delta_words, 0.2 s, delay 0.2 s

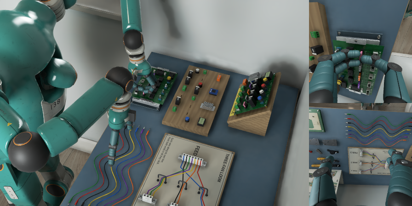R -49 1097 1016, 0 100 0, 24 0 97, 126, tips 0 -75 146, 12 74 147, -12 74 147. L 26 1319 1491, 21 97 -9, -92 23 32, 0, tips 0 9 128, 12 -9 128, -12 -8 129. Base. Camera 1357, 3 68 73, 100 -5 0

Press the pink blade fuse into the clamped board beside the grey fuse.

R right 1 up 1 away 1 L left 1 down 12 away 2 tipleft 1t500497500i500504500m500503501 B500500500
